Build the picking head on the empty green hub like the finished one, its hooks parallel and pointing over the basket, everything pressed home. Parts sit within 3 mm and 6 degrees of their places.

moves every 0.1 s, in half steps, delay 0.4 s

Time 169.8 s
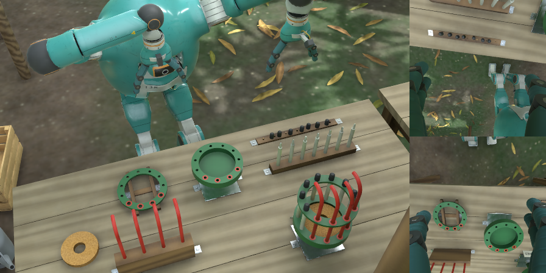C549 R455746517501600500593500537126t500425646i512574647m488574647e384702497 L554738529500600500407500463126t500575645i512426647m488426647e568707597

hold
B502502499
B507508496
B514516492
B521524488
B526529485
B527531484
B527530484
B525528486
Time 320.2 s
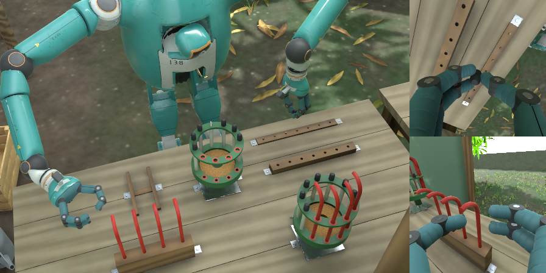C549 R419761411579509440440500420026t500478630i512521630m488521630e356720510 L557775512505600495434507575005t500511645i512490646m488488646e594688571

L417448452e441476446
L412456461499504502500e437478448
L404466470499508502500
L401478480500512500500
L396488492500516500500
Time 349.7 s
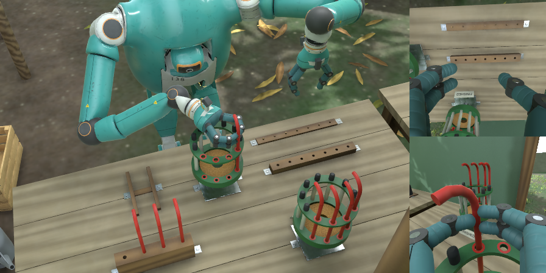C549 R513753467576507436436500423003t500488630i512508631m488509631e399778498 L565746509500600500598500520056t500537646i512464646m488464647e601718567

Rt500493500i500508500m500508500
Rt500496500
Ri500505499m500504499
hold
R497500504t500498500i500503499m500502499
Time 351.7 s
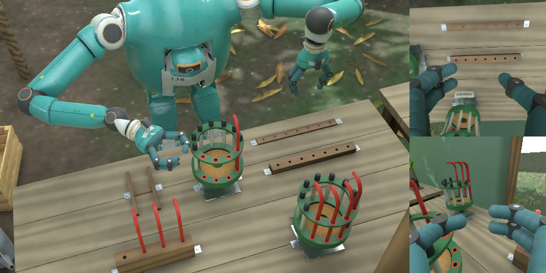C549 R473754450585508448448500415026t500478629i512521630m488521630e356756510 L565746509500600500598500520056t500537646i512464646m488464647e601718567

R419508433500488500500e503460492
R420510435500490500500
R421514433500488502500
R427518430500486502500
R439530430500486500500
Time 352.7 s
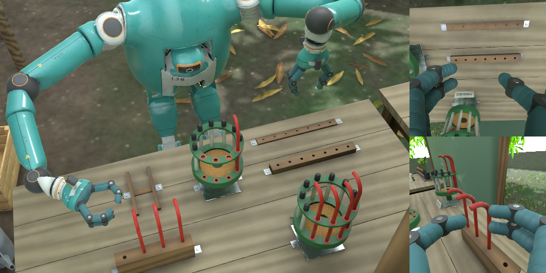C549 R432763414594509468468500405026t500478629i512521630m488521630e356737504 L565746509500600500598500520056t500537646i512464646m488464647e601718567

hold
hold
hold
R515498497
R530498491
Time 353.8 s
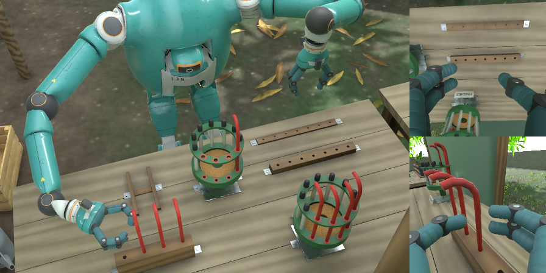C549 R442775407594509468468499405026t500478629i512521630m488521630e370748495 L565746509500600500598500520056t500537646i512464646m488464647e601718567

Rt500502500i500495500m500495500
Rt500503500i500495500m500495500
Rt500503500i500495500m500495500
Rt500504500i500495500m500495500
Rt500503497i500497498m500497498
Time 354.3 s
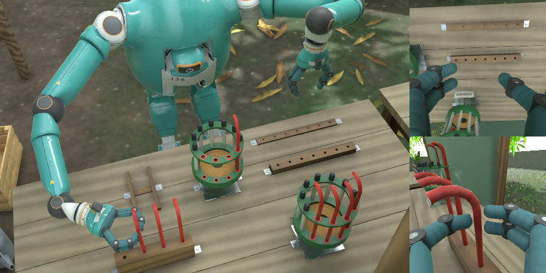C549 R448775405594509468468499405013t500485630i512514631m488514631e374749493 L565746509500600500598500520056t500537646i512464646m488464647e601718567

Rt500511492i500491494m500491494
Rt500519485i500485489m500485489
Rt500520484i500484489m500483489
Rt500520485i500483489m500482488
hold
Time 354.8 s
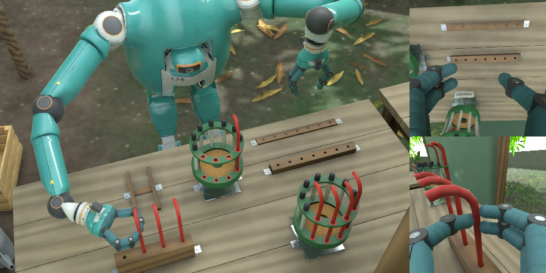C549 R448775405594509468468499405005t500487630i512510631m488509631e374749493 L565746509500600500598500520056t500537646i512464646m488464646e601718567

R500496500
R500476500
R500452500
R498430502
R500418502
R499410506
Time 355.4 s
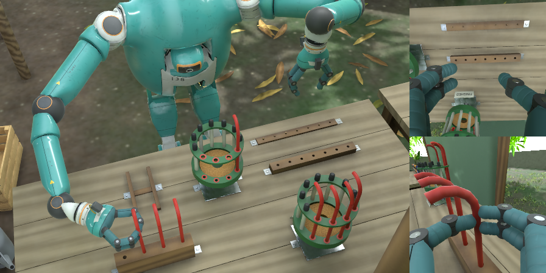C549 R448774405594509468468499405002t500489628i512508629m488509630e374748493 L565746509500600500598500520056t500537646i512464646m488464647e601718567

R499412516e474436511
R495420538e459426527
R493426562e443432545
R496436579e439444554
R505438584e445448557
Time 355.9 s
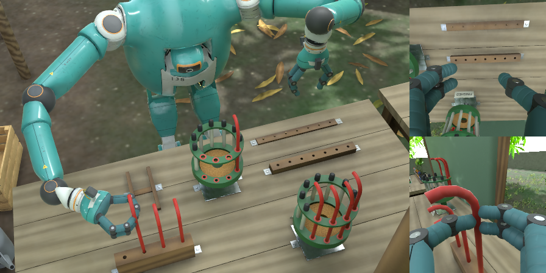C549 R448756405594509468468499405002t500489628i512509630m488509630e369738494 L565746509500600500598500520056t500537646i512464646m488464647e601718567

R531442577500500500500e466450541
R555440565e488450524 Le500496500
R575448548500502500500e509454504
R587454536e522460490
R592446533500502500500e532458481
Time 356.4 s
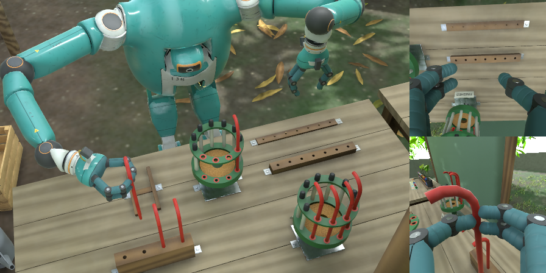C549 R447737422594509467467499406002t500489628i512509630m488509630e356721506 L565746509500600500598500520056t500537646i512464646m488464647e601718567

R592456533502504500500e536462478
R591462535502504500500e539468476
R592472541e541478473
R593484549
R592494555e538536458
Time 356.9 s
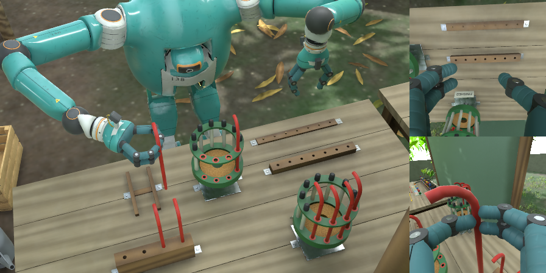C549 R467722435593509465465499406002t500489628i512509630m488509630e358709506 L565746509500600500598500520056t500537646i512464646m488464647e601717567

R587510558e541568453 Le500502500
R579516557t500520486i500483489m500481487e545580453
R559524545500502500500e541576463
R535522529e531558477
R516520515e516536489
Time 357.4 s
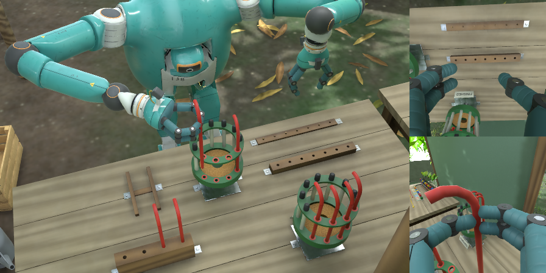C549 R492716446593509464464500407002t500489628i512509630m488509630e369707498 L565746509500600500598500520056t500537646i512464646m488464647e601717567

R505504505
hold
hold
R504502511498500498500
R509506520
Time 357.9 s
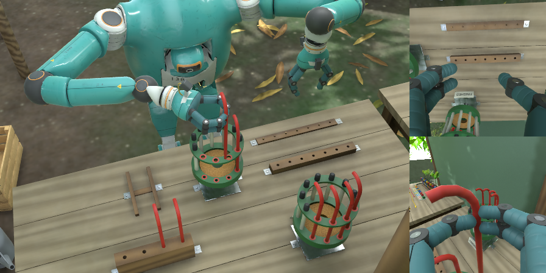C549 R505721457592510463463500407002t500490629i512509630m488509630e378724489 L565746509500600500598500520056t500537646i512464646m488464647e601717567

R509510518e507534495
R506512509e505534497
R503516505 Le499504496
R500518500
R500520500
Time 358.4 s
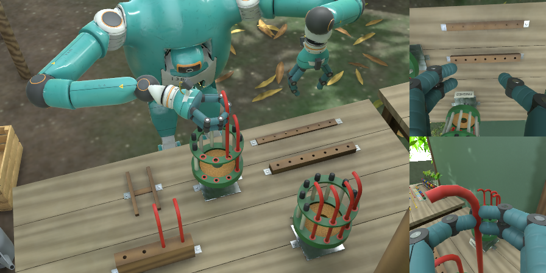C549 R507722459592508463463500407002t500490629i512509630m488509630e378727489 L565746509500600500598500520056t500537646i512464646m488464647e601717567

R500522500
R500526502
R500526500
R500516500
hold
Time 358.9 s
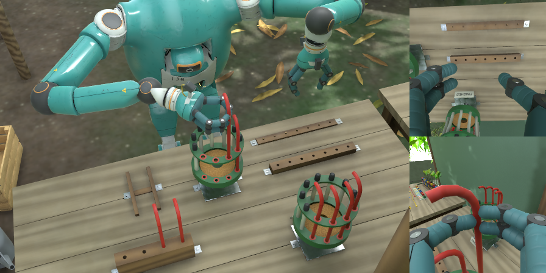C549 R507726460592508463463500407002t500490629i512509630m488509630e379733488 L565746509500600500598500520056t500537646i512464646m488464647e601718567

hold
R500518500
R502538500
R500556498
R500562498e498550510
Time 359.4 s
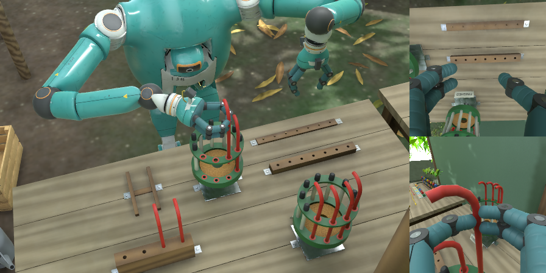C549 R507731460592508463463500407002t500490629i512509630m488509630e379738489 L565746509500600500598500520056t500537646i512464646m488464647e601718567

R500560500e500546510
R500548500t500519486i500482489m500480486e501538508
R500536500e501530506
R500526500e501520506
R500512500e501510504
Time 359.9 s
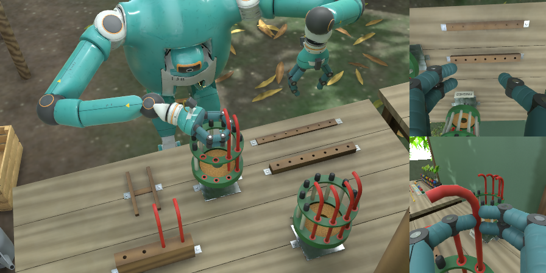C549 R507741460592508463463500407002t500490629i512509630m488509630e379746490 L565746509500600500598500520056t500537646i512464646m488464647e601718567

R500504502e500502502
hold
hold
R502514500
R502526500
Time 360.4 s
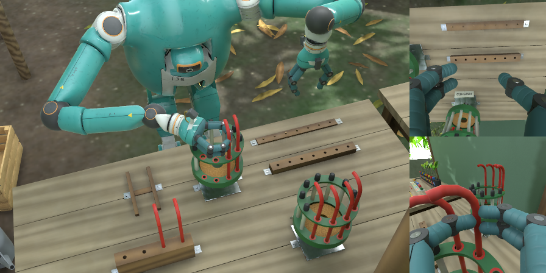C549 R507750460592508463463500407002t500489629i512508630m488509630e379753492 L565746509500600499598500520056t500537646i512464646m488464647e601718567

R500528500
R498524498502500502500
R498528498503500505500
R498534500
R498534500503502505500t500520484i500482488m500482488
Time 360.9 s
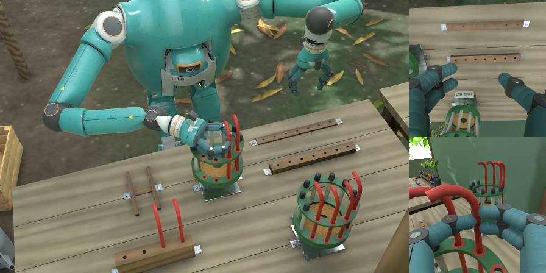C549 R508753460592508463463500407002t500489629i512508630m488509630e380756493 L565746509500600500598500520056t500537646i512464646m488464647e601718567

R498532500
R498522500504500503500
R498510500504500501500
R498500500502502498500
R498492500
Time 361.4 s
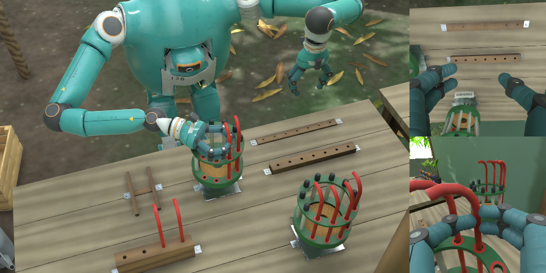C549 R508754460593508463463499407002t500490629i512509630m488509630e380756493 L565746509500600500598500520056t500537646i512464646m488464647e601718567

hold
R500494500
hold
hold
R500498500
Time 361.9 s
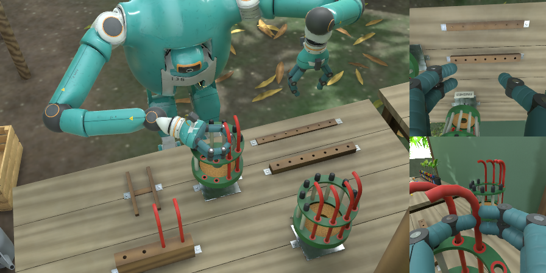C549 R508753460592509463462500407002t500490629i512508630m488509631e380756493 L565746509500600500598500520056t500537646i512464646m488464647e601718567

R500502500t500516488i500486491m500486491
R500504498t500506496i500495497m500495497
Rt500499500i500501500m500501500
Rt500498500i500502500m500502500
Rt500497500i500503500m500503500
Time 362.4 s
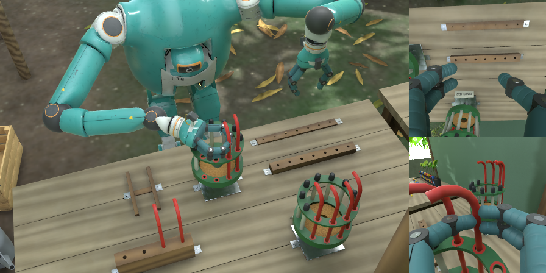C549 R507753460592508462462500407002t500490629i512508630m488509631e380756493 L565746509500600500598500520056t500537646i512464646m488464647e601718567

R500502500500500500500t500496500i500503500m500504500
Rt500493501i500507500m500507500
Rt500495500
hold
hold
R498500502t500498500i500503500m500503500
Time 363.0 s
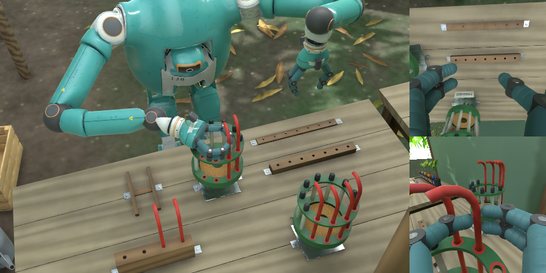C549 R508753460592508463462500407011t500485629i512512631m488513631e380757493 L565746509500600500598500520056t500537646i512464646m488464647e601718567

R478496510t500497501i500503500m500503500
R452490516m500503500
R424490507t500498500
R407492487
R405502463500502500500
R413510440
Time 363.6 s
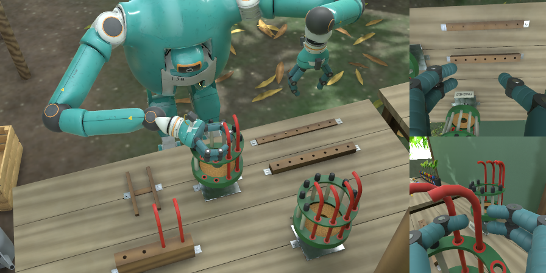C549 R506753461592508463462500407023t500480629i512519631m488519631e378757494 L565746509500600500598500520056t500537646i512464646m488464647e601718567

R415514428500502500500
R415514428500502500500
R415514430500504500500
R415514428
R417514428500504500500
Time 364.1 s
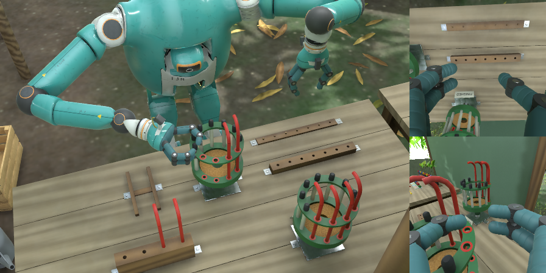C549 R483753455592508461461500408026t500478629i512521631m488521631e359747504 L565746509500600500598500520056t500537646i512464646m488464647e601718567

R417514428
R420522425500504502500
R430530424500504502500e510512490
R464552430500504500500e527540476
R496572440
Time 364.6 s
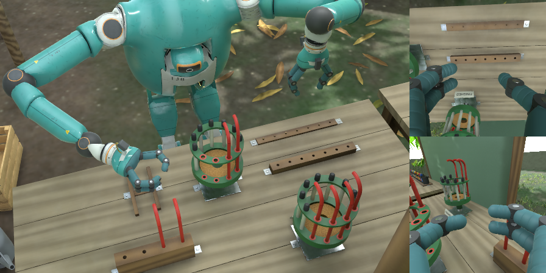C549 R460756435591508459459500409026t500478629i512521631m488521631e352736508 L565746509500600500598500520056t500537646i512464646m488464647e601718567

R520566459
R527554476
R518526491
R507508497
R500500500
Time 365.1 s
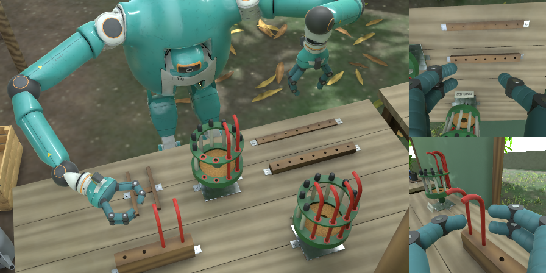C549 R447767417590509457457499410026t500478629i512521631m488521631e358741504 L565746509500600499598500520056t500537646i512464646m488464647e601718567

hold
R502500500
R513500494
R526500489
R538500482
R540500481498500502500t500505500i500495500m500495500
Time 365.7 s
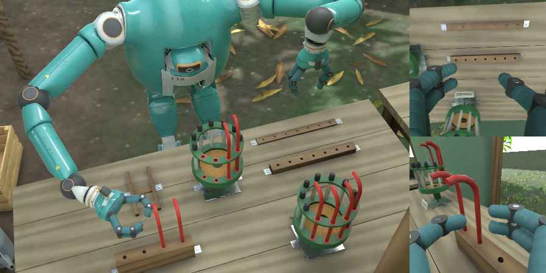C549 R450775413590509457456499410026t500478629i512521631m488521631e362746501 L565746509500600500598500520056t500537646i512464646m488464647e601718567

R535498484t500506500
R526500489i500494500m500495500
Rt500504500i500494500m500495500
R504500499i500494500m500495500
Rt500503500i500494500m500495500
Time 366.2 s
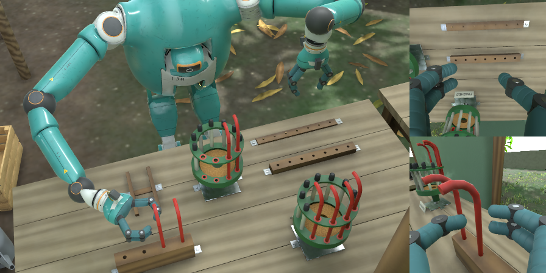C549 R457775410590509457457499410025t500478629i512520631m488520631e368748497 L565746509500600500598500520056t500537646i512464646m488464647e601718567

Rt500503500i500494500m500495500
Rt500504500i500494500m500495500
Rt500499500i500499499m500495500
Rt500500499i500498498m500499499
Rt500509494i500492494m500493495
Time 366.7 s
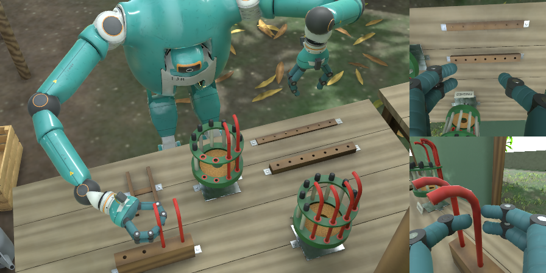C549 R461775409590509457457498410010t500485630i512511631m488512631e371748495 L565746509500600500598500520056t500537646i512464646m488464647e601718567

Rt500518488i500485491m500488491
Rt500522483i500481487m500483488
Rt500520485
Rt500520485i500481488m500482488
R500496500
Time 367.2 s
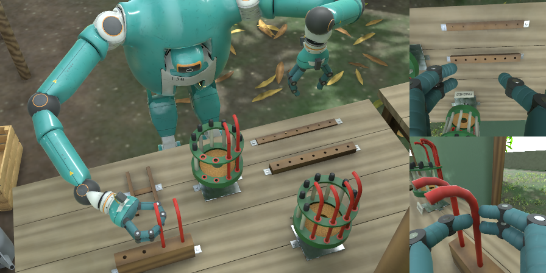C549 R461775409590509457457498410006t500486629i512509631m488509631e371748495 L565746509500600500598500520056t500537646i512464646m488464647e601718567

R498476500
R498450500
R500428500
R500416502
R499408508e483424503
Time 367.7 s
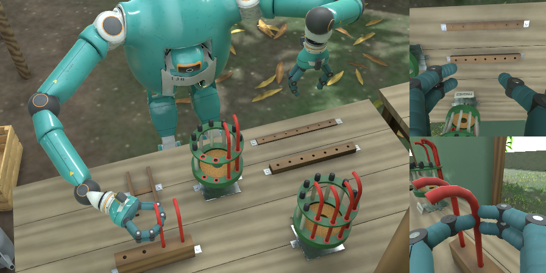C549 R461775409590509457457498410003t500488629i512508630m488508630e371748495 L565746509500600500598500520056t500537646i512464646m488464647e601718567

R497410518e480420509
R490418543e465426526
R488426567e452438542
R491432582e448448550
R501436584e457452547
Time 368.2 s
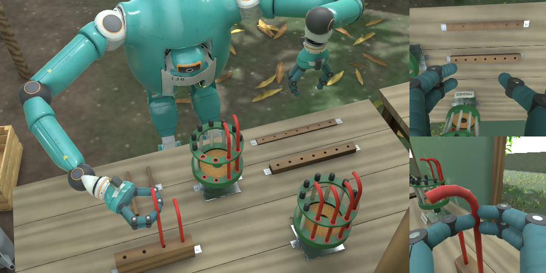C549 R461755409590509457456498410002t500488629i512507631m488508630e367734495 L565746509500600500598500520056t500537646i512464646m488464646e601718567

R523434575500500500500e476452534 Le500496500
R546428563500502500500e497454516
R566438552502504500500e511468498 Le499508494
R575432544500506500500
R585452546
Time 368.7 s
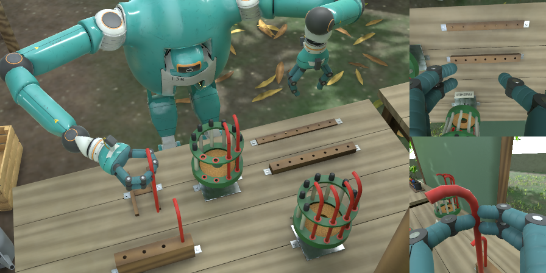C549 R459736427589509456456498410002t500488629i512507631m488508630e356718506 L565746509500600500598500520056t500537646i512464646m488464647e601718567

R588464550500502500500e539528454
R587490556e547548452
R583510558e552566448
R563518546e546568459
R539534531e533562473
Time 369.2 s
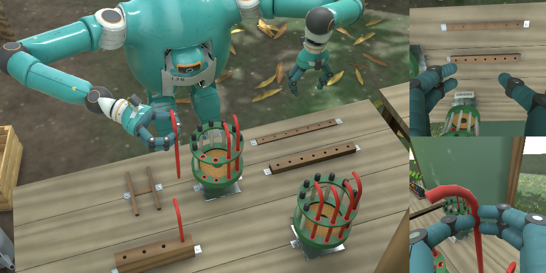C549 R477718441588509453453498412002t500488629i512507631m488508630e359711504 L565746509500600500598500520056t500537646i512464646m488464647e601718567

R518518515e514536488
Re507514495
hold
hold
R506502509501498496500
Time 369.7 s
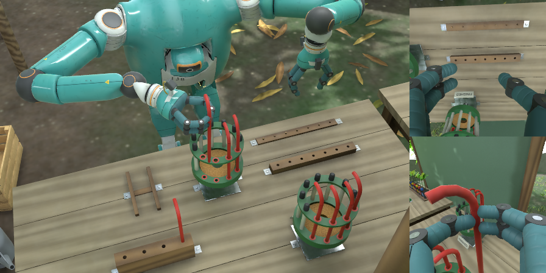C549 R495721454587509452452499412002t500488629i512507631m488508630e371726493 L565746509500600500598500520056t500537646i512464646m488464647e601718567

R509506518503498492500e507532497
R507510516e507536497
R504510509e507528497
R504514503e504522499
R502514502
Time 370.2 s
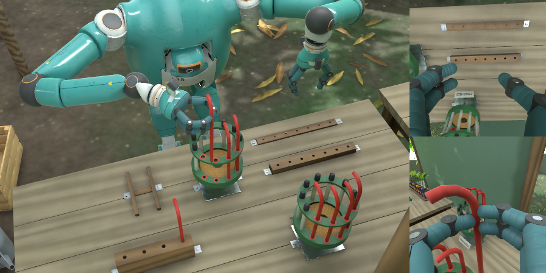C549 R496722455588508453453499412002t500488629i512507631m488508630e372729492 L565746509500600500598500520056t500537646i512464646m488464647e601718567

R500518500
R500528500e500530502
R500526500e502534502
R500524500e501532504
R500514500e499520504
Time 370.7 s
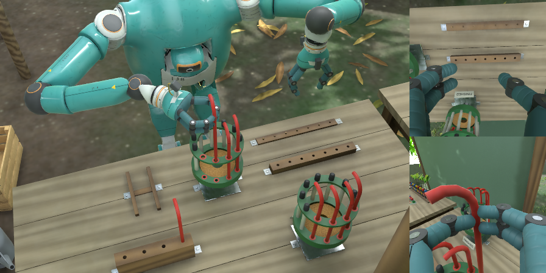C549 R498724457588507453453501412002t500488629i512507631m488508630e373736492 L565746509500600500598500520056t500537646i512464646m488464646e601718567

R500506500
Rm500481487
hold
R500502500
R500516500
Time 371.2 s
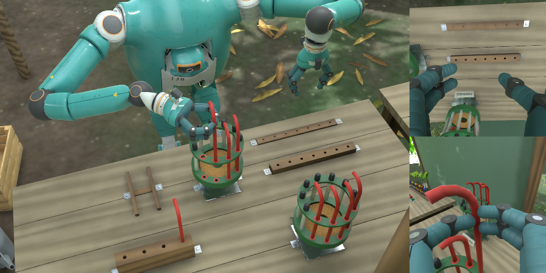C549 R498731457588507453453502412002t500488629i512507631m488508630e373743493 L565746509500600499598500520056t500537646i512464646m488464647e601718567

R500536500
R500554500
R500564500
R500560500
R500548500
R500534500
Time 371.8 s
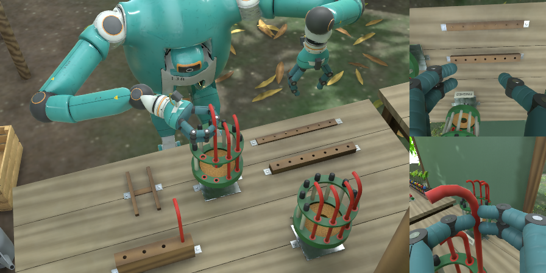C549 R498735457588507453453502412002t500488629i512507631m488508630e373747493 L565746509500600500598500520056t500537646i512464646m488464647e601718567

R500526500e497512506
R500514500e498502502
Re498500500
hold
R500500500
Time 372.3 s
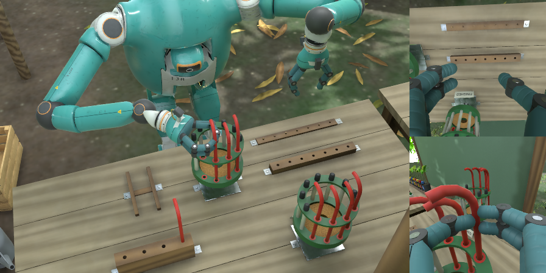C549 R498748457588507453453502412002t500488629i512507631m488508630e373759497 L565746509500600500598500520056t500537646i512464646m488464647e601718567

R500502500
R500514500
R500526500
R500528500
R500524500502500502500
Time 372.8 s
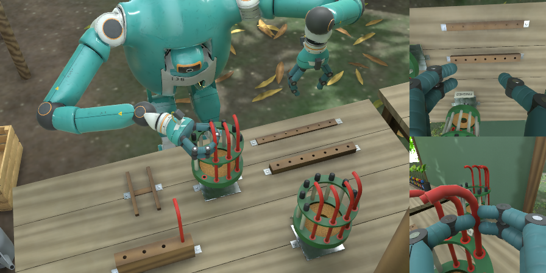C549 R498750457588507453453501412002t500488629i512507631m488508630e373759497 L565746509500600500598500520056t500537646i512464646m488464647e601718567

R500528500503500505500
R500532500505500505500
R500532500505500505500t500520484i500481487m500482488
hold
R500520502504500501500
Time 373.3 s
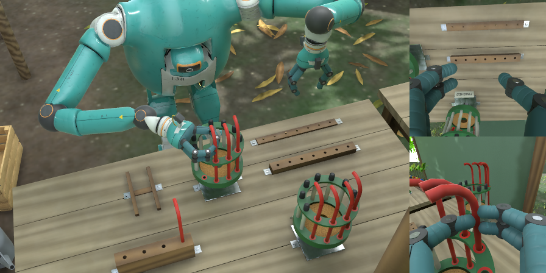C549 R498754457588507453453501412002t500488629i512508631m488508630e373762499 L565746509500600499598500520056t500537646i512464646m488464647e601718567

R500510502502500500500
R500500502500500498500
R500492502
R500490502
hold
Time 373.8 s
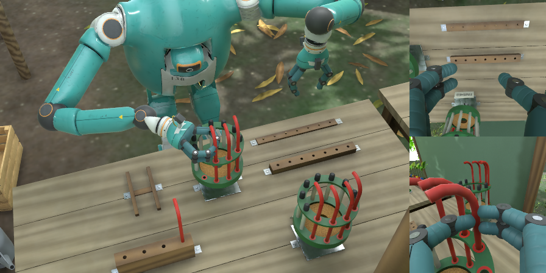C549 R498754457588508454453501411002t500488629i512508631m488508630e373761498 L565746509500600500598500520056t500537646i512464646m488464647e601718567

hold
hold
hold
hold
hold
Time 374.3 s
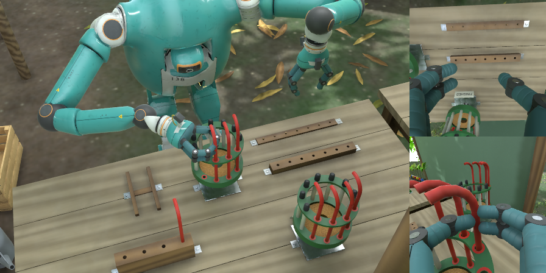C549 R498753457588507454453502412002t500488629i512507631m488508630e373761498 L565746509500600500598500520056t500537646i512464646m488464647e601718567

R500502500
R500504500t500516488i500485491m500486491
R500504500t500506496i500495497m500495497
Rt500499500i500501500m500501500
Rt500498500i500502500m500502500
Rt500497500i500503500m500504500
Rt500496499i500503499m500505500
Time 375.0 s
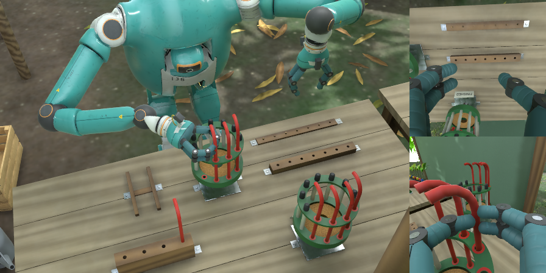C549 R498753457588507454453501412002t500488629i512507631m488508630e373762498 L565746509500600500598500520056t500537646i512464646m488464647e601718567

Rt500493500i500509499m500508500
Rt500496500i500507499
hold
Rt500501500i500502500
R498500502t500498500i500504500m500503500
R480496511m500503500
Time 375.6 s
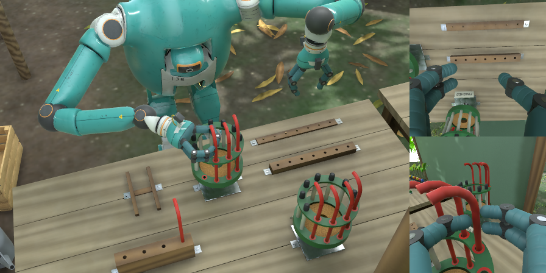C549 R498753457588507454453501412013t500483629i512512631m488513631e373762498 L565746509500600500598500520056t500537646i512464646m488464647e601718567

R458492517m500503500
R433490508e434464531
R418494491500498500500t500499501e424454539
R422504462500496502500e437450535
R433514433500494502500
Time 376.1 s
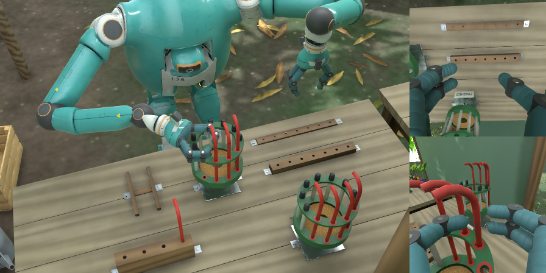C549 R495753459588507454453501412024t500479629i512520630m488520631e372761499 L565746509500600500598500520056t500537646i512464646m488464647e601718567

R437514420
R436518417500496502500
R436518417500494502500
R436518417
R444526419500496502500e515480482
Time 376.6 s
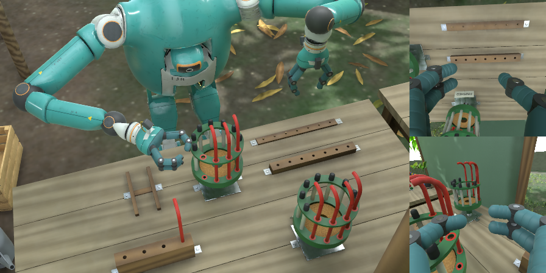C549 R475754450590508456456501410026t500478630i512521630m488521631e356749507 L565746509500600499598500520056t500537646i512464646m488464646e601718567

R458538419498494502500e529504473
R488558431e543530465
R514570444e549546464
R527564464e544548471
R526546480e531536483
